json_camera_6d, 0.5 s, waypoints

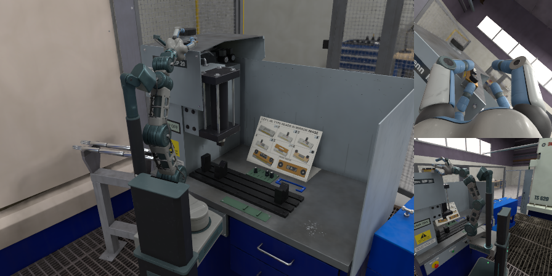R -111 -462 1566, 27 -62 74, 96 8 -27, 58, tips 0 -38 157, 38 0 158, 0 39 157, -39 0 157. Base. Camera 1034, -4 -91 -42
{"arm": {"position": [-0.111, -0.462, 1.566], "rotation": [-0.107, -0.782, -0.614, 0.958, 0.085, -0.275], "gripper": 0.058, "thumb": [0.000, -0.038, 0.157], "index": [0.038, 0.000, 0.158], "middle": [0.000, 0.039, 0.157], "ring": [-0.039, 0.000, 0.157]}, "base": [0.000, 0.000, 0.000]}

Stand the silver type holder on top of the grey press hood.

{"arm": {"position": [-0.100, -0.478, 1.599], "rotation": [-0.109, -0.779, -0.618, 0.958, 0.084, -0.274], "gripper": 0.058, "thumb": [0.000, -0.038, 0.157], "index": [0.038, 0.000, 0.158], "middle": [0.000, 0.039, 0.157], "ring": [-0.036, 0.000, 0.157]}, "base": [0.000, 0.000, 0.000]}
